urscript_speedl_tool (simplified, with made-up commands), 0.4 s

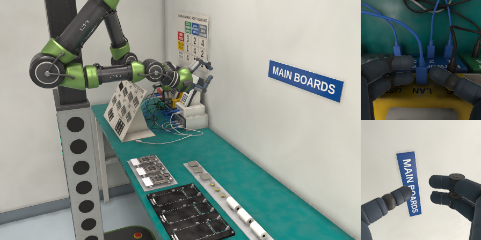R 120 295 1209, 92 -20 34, -18 -98 -7, 21, tips 0 -20 129, 12 18 131, -12 19 131. L -87 663 1901, 0 100 -3, -30 3 95, 18, tips 0 19 129, 12 -17 131, -12 -15 131. Base. Camera 1557, 0 38 93, 100 0 0

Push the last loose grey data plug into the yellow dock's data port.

right: speedl(in_tool([0.000, 0.000, 0.000, 0.00, 0.00, 0.00]), a=5)
right: rq_move(213)
right: set_thumb([0.000, 0.000, 0.000])
right: set_index([0.000, 0.000, 0.000])
right: set_middle([0.000, 0.000, 0.000])
left: speedl(in_tool([0.026, -0.002, -0.034, 0.00, 0.00, 0.00]), a=5)
left: rq_move(214)
left: set_thumb([0.000, 0.001, 0.003])
left: set_index([0.000, -0.005, 0.000])
left: set_middle([0.000, -0.008, 0.000])
set_base([0.000, 0.000, 0.000])
